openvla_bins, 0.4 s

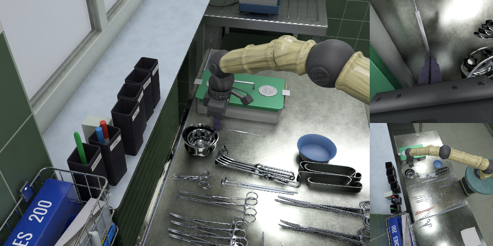R 101 7 1159, 0 75 67, -30 64 -71, 2. Camera 1687, -1 -75 -66

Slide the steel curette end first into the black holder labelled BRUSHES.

128 121 122 128 128 128 0
